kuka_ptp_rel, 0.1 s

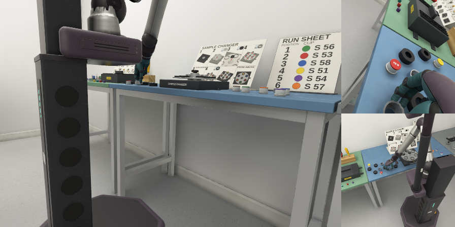R joints 4 45 43 122 -21 -2 -34, 351 300 849, 0 0 -100, 19 98 0, 32, tips 15 22 124, 24 69 125, 6 68 125, -10 41 64, -21 39 58. Torso joints 681. Base. Camera -217 -698 861, 62 77 -17, 78 -62 3

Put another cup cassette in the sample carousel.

PTP_REL {A1 3.42, A2 -2.36, A3 2.00, A4 1.58, A5 0.77, A6 0.66, A7 0.79}
GRIP(16.5)
SET_ring({ring_x 0.0, ring_y 0.5, ring_z -1.6})
